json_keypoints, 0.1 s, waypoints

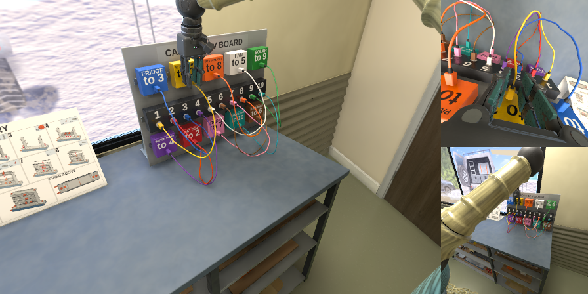R 900 -288 1195, 16 -2 -99, 12 99 0, 26. Camera 231 162 1439, 64 -54 -55, -66 -75 -3
{"arm": {"points": [880.1, -285.9, 1313.2, 896.7, -311.3, 1194.9, 902.3, -265.6, 1194.8]}}

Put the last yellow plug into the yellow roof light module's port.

{"arm": {"points": [875.2, -285.1, 1322.7, 890.6, -322.2, 1204.4, 898.7, -252.7, 1204.3]}}
